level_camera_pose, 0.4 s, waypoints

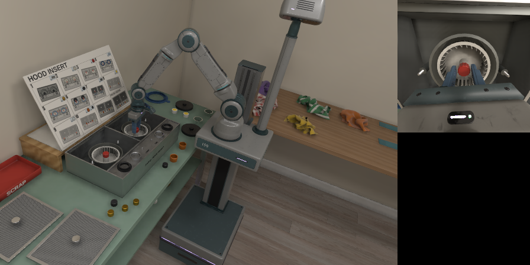R -186 925 1328, 0 100 0, -30 0 -95, 35. Base. Camera 1834, 9 56 83, 99 -16 0
R454731582500600500470500405035 B500500500

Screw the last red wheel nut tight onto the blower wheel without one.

R454731582500600499472499404000
